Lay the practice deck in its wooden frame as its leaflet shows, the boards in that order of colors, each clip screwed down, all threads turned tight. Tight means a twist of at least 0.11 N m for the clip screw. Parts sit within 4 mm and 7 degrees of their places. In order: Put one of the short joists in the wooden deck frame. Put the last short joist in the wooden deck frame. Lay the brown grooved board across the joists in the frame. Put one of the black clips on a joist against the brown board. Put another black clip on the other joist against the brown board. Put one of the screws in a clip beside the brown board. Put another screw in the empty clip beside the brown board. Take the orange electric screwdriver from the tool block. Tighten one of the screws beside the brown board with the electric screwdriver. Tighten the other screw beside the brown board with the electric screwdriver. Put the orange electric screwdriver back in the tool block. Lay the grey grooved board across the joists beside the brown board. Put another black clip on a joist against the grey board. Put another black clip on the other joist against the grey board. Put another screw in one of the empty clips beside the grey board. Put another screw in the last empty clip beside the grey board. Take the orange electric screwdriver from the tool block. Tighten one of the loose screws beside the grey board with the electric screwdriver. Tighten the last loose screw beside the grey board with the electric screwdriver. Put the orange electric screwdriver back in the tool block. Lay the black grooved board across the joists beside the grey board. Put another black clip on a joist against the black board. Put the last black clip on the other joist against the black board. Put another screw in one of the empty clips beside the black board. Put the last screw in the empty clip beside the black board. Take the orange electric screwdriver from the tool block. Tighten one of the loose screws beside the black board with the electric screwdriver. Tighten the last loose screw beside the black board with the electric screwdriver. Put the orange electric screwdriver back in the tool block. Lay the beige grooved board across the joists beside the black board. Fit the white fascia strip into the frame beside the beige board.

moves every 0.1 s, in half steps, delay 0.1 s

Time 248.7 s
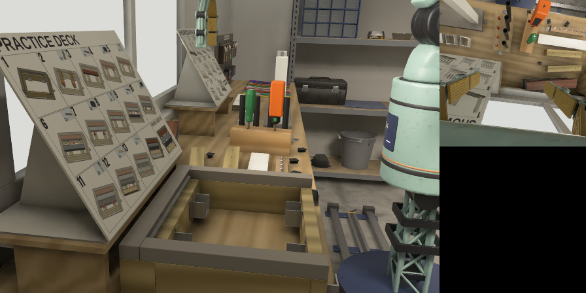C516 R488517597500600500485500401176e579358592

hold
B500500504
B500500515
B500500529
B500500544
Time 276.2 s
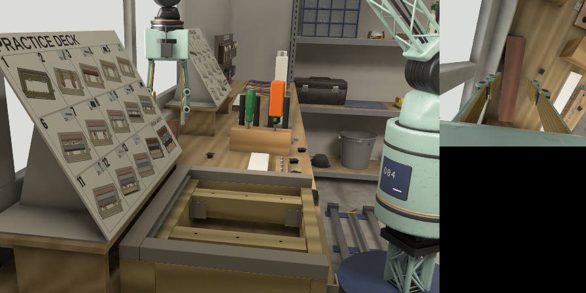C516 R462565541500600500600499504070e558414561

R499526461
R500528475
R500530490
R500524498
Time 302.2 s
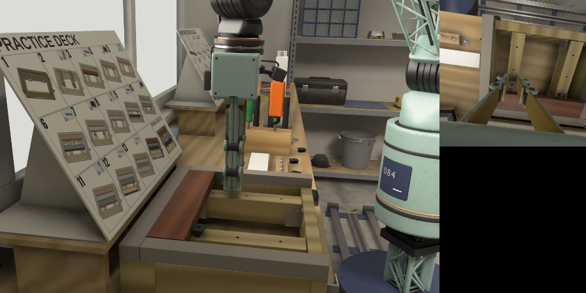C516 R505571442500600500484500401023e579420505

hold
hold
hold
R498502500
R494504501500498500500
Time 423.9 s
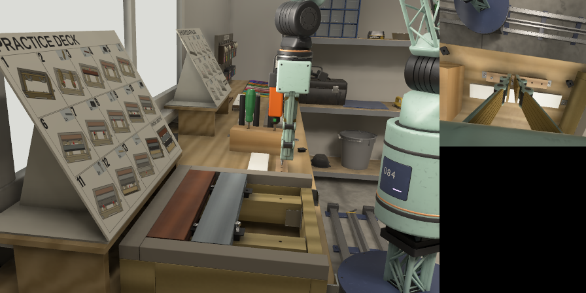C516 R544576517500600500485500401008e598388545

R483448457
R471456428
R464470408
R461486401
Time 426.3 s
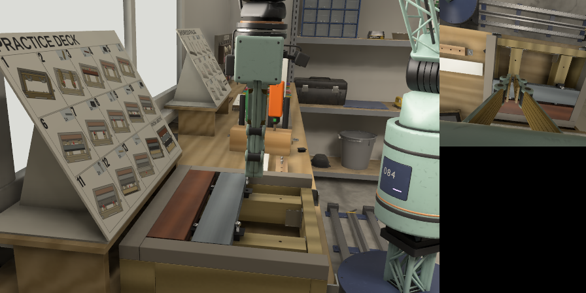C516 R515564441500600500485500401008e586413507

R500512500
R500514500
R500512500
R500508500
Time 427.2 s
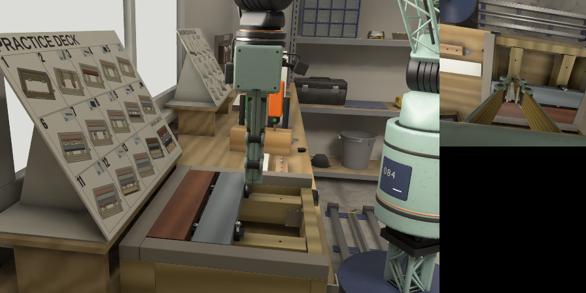C516 R515567441500600500485500401008e585414506

R500510500
R500510500
R500508500
R500504500500500500510
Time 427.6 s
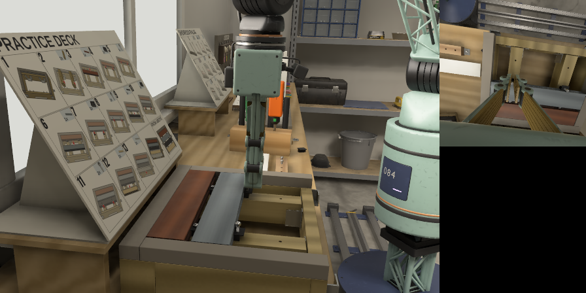C516 R515569441500600501485501401008e585415505

R500504500498500500509
hold
hold
hold
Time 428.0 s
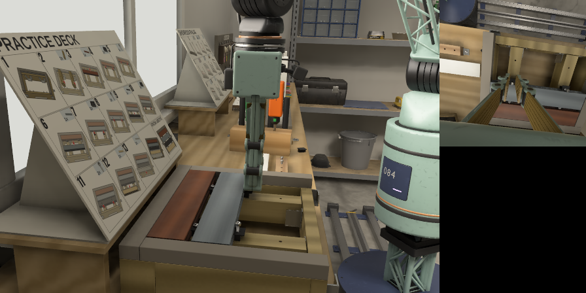C516 R515570441500600500485500401017e584415505

hold
R500474502
R502448509
R511444543
R517460578502502500500
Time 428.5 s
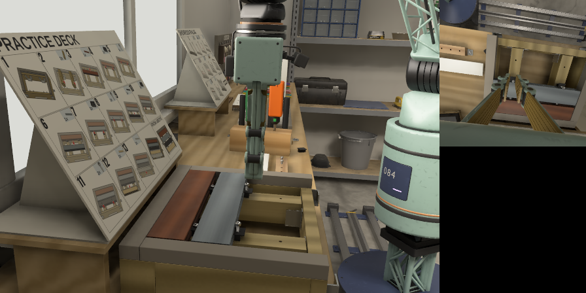C516 R516561447500600500485500401017e588410510

R521466597
R522468600500502500537
R522472600500502498500
R522472600
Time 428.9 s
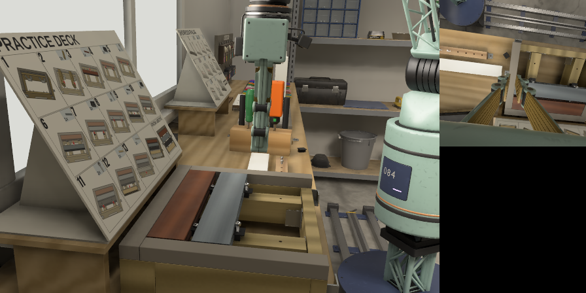C516 R520555466499600498483498401021e595398525

R522472601505502497500
R522470601
R522472600504502499500
R522472600
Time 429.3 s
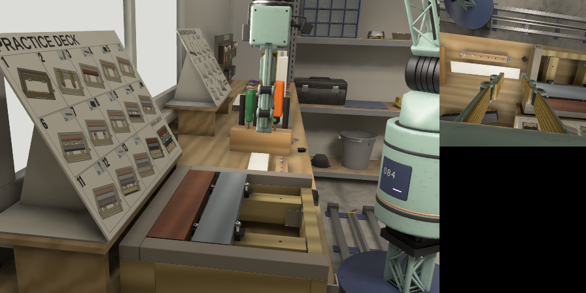C516 R526548490499600498482498402054e602388539

R522472601505502497500
R522472601505504497500
R522472600
R522472600
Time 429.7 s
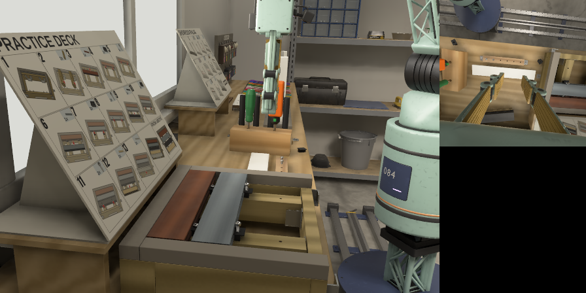C516 R531541512499600498480498402054e611381552

R522472601505502497500
R522472601
R522472601504502499500
R522472601504502499500
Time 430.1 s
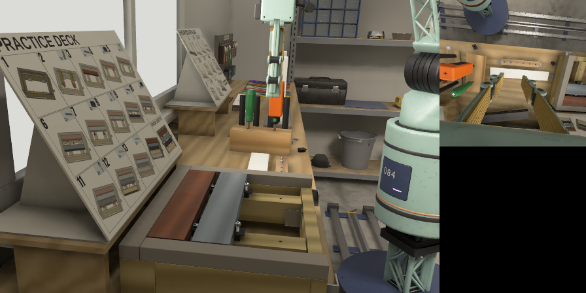C516 R536535534499600498479498402054e621376565

R522472601
R520472599504502499500
R522472600505504497500
R522472600
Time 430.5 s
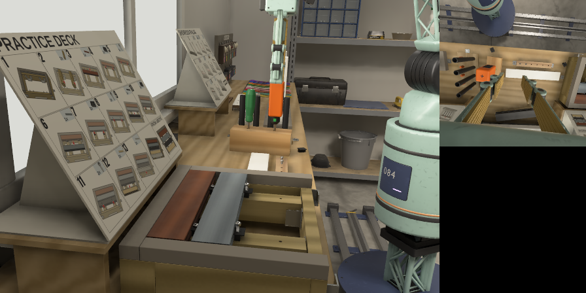C516 R540530553499600497478497403054e631372575

R518478590506502499500
R517486578506502499500
R513502552
R505514530
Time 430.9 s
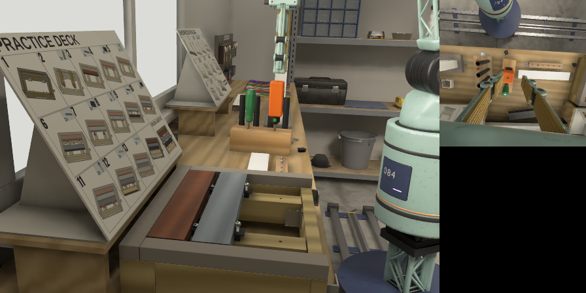C516 R544527569499600498476497403054e638370580

R501516513
R499514504
hold
R500504500
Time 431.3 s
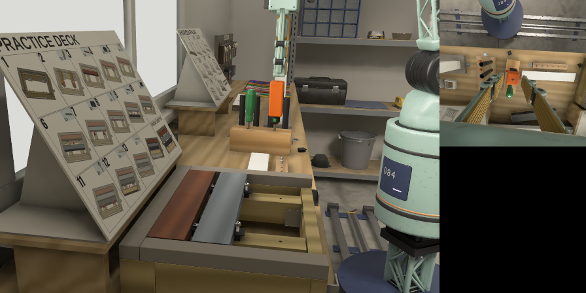C516 R544530570500600499476499403054e636371580

hold
hold
R498506500
R498516500
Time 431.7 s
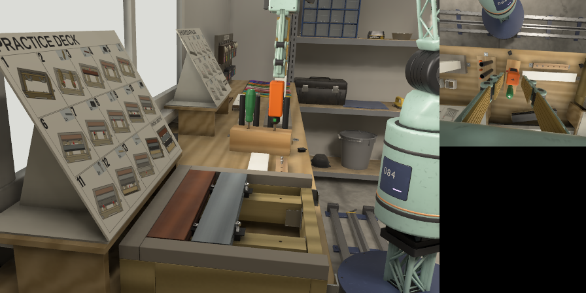C516 R544531570500600500476500403054e635371580

R498536500
R500554500
R498570500
R500576500
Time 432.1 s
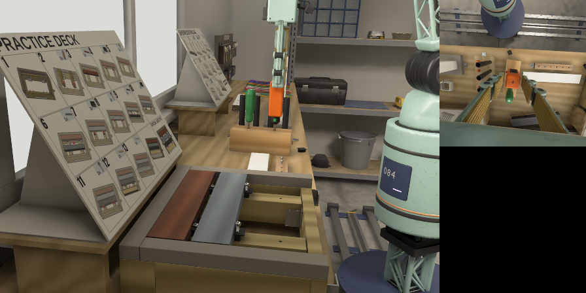C516 R544542570501600500476500403054e626373579

R500568500
R502556500
R500538500
R500522500
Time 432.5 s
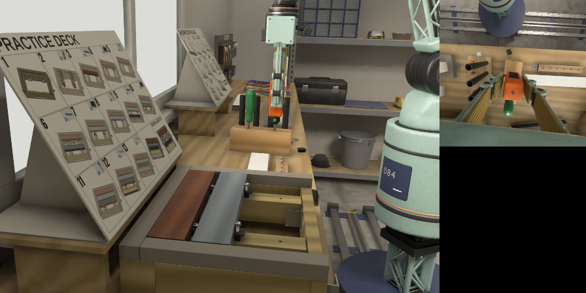C516 R544555570500600500476500403054e616376578

R500510500
hold
hold
R500498500500500500460
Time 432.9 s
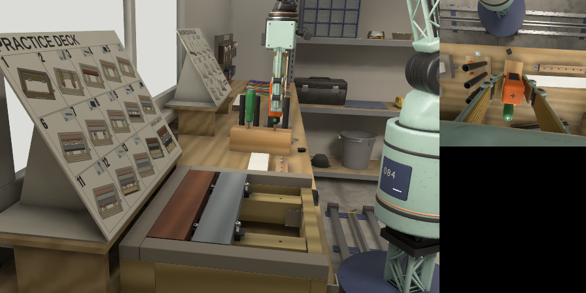C516 R544556570500600500476500403054e615377578

R500500500500500500460
R500500500500500500460
R500500500500500500460
R500500500500500500490
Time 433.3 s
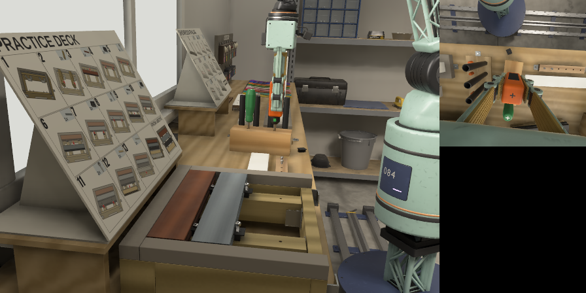C516 R544556570500600500476500403041e615377578

R500500500500500500490
R500500500500500500490
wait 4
R500488500
R500474500
R500454500
R500440500
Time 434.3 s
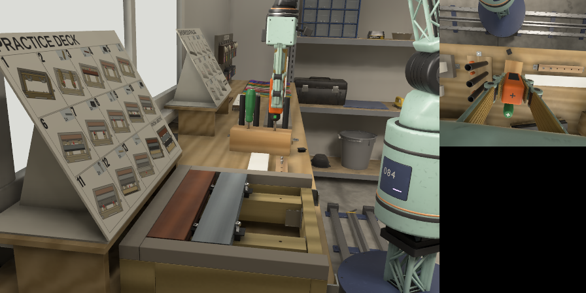C516 R544549570500600500476500403041e619375578

R500432500
R499432498
R498438491
R496444481
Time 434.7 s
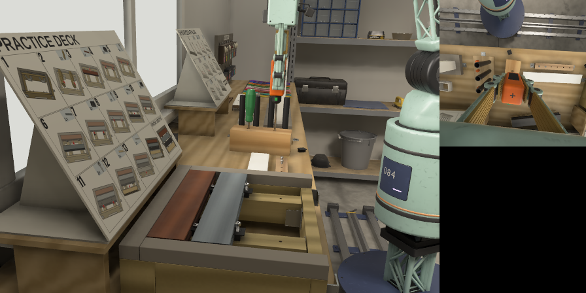C516 R544534569500600500476500403041e631372579

R490460455
R484476429
R478490407
R476494398
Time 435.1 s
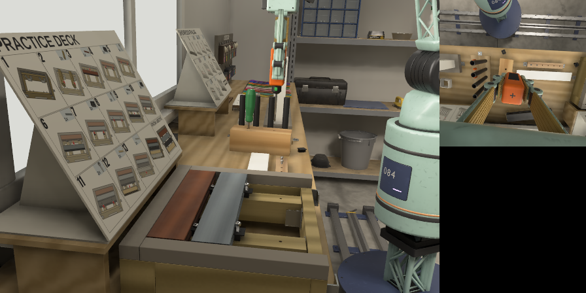C516 R540530553500600502476502403041e631372574

R477496394
R477496394
R477496394
R475496394
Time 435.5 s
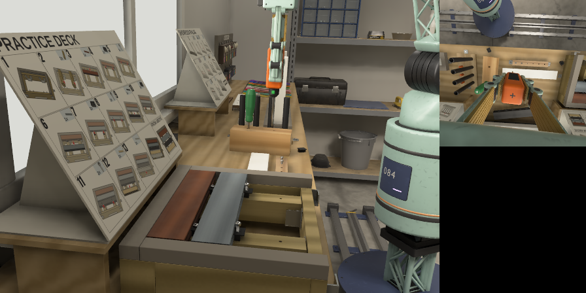C516 R535529530500600502476502403041e624375565

R477494394
R477496394
R477496396
R475496394
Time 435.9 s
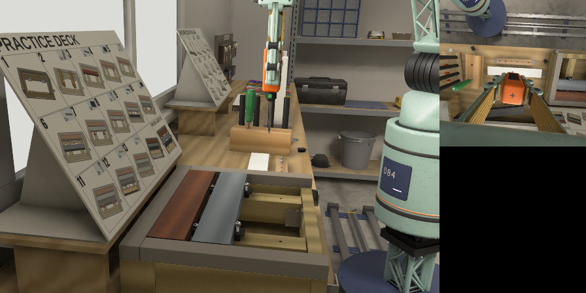C516 R530528510500600502476502403041e617378555

R477496394
R475496394
R475496396
R475496394
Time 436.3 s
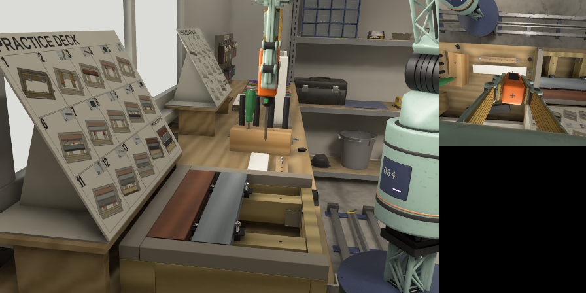C516 R525527484501600502476502403041e610384543

R475496394
R475496394
R475496396
R475496396495500503500
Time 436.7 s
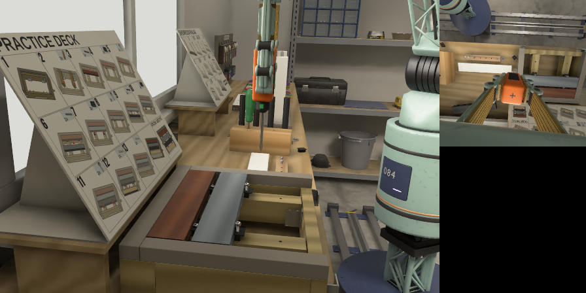C516 R520526464501600502476502403041e603391530

R475496394
R475496394
R477498394
R475496394
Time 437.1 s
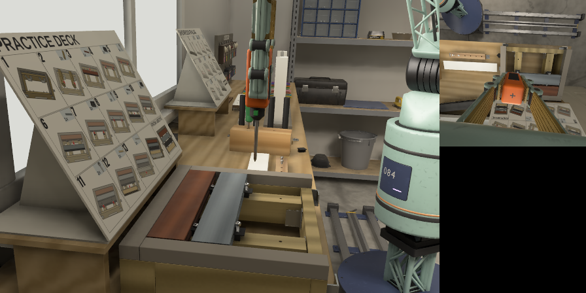C516 R515525438500600501476501403041e597401515

R475496394
R475496394
R475498396
R475498396
